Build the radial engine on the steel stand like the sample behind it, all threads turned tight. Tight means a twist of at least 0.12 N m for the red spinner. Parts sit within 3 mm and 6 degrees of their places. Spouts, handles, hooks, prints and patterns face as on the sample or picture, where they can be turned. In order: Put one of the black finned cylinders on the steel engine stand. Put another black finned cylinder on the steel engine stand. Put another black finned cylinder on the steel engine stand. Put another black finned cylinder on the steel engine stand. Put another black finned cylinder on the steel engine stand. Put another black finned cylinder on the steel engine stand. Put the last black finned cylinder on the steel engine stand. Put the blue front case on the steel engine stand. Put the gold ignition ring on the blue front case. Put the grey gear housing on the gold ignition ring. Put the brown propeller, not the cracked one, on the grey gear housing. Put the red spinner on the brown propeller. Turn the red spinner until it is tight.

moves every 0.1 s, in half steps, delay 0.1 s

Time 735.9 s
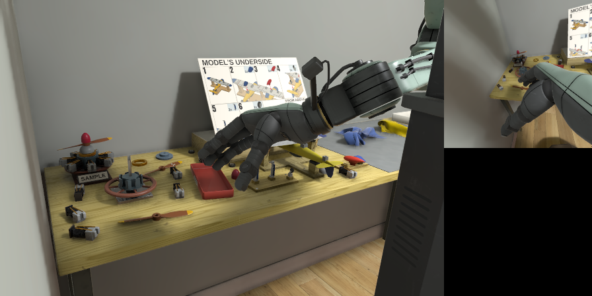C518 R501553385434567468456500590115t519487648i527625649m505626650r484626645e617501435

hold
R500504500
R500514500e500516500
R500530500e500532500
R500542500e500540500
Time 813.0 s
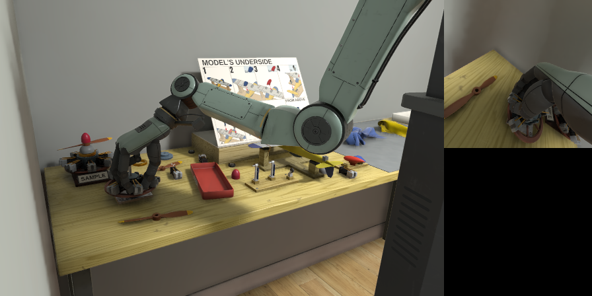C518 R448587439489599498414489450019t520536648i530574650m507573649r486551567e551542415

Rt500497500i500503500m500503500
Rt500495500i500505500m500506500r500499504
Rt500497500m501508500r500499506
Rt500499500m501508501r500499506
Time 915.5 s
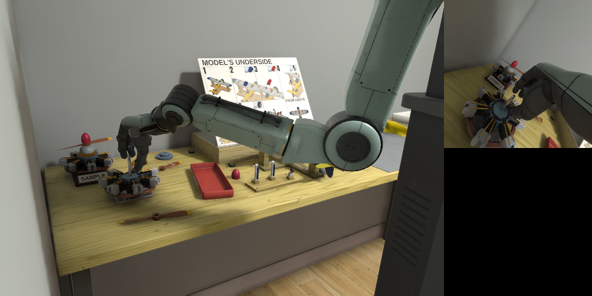C518 R441576458475593528438463569035t519525650i531579650m508579650r486548580e560545403

hold
R504492504
R508482506
R512472508
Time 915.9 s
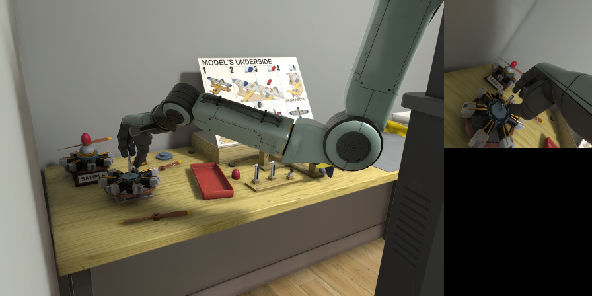C518 R442575459475593528438463569027t519533649i531579650m508579650r486548580e561545403

R514464512
R513470511
R510482507
R504490504
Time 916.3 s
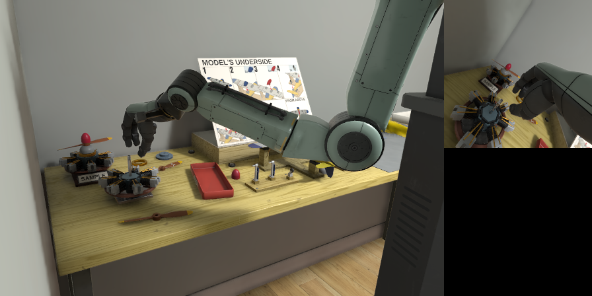C518 R445569461475593528438463569027t519533649i531579650m508579650r486548580e562545403

hold
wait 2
Rt505502500i501505501m500501500
Rt533516497i502526501m501514504r500499508
Rt556539483i504564488m501554503r498510540
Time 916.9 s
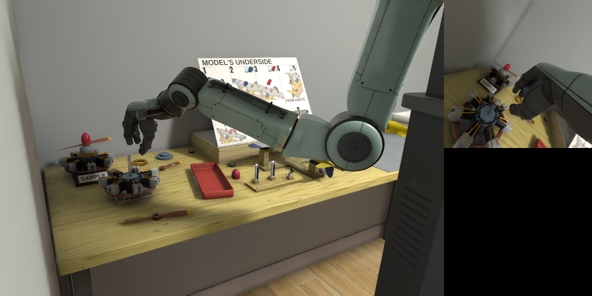C518 R445568461475593528438463569027t519533649i531580650m508579650r486548580e562545403

Rt554559463i503575472m499576491r494560562
Rt524567450i500554472m497578471r491612535
Rt492555456i499525482m497546474r494610492
Rt486530476i500511490
